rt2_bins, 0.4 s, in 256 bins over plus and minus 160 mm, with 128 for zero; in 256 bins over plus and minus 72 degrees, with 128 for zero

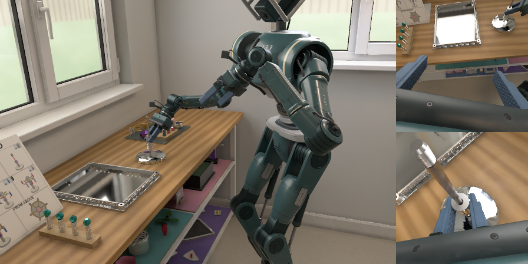R 537 -238 96, 68 23 -70, 31 -95 -1, 22. L 388 194 356, 59 -43 -68, -76 -60 -27, 110. Base. Camera 792 1293 660, -29 -90 -33, -95 31 -3

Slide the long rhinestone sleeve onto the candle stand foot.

0 128 128 109 128 128 128 255 128 128 128 128 128 128 0 128 128 128
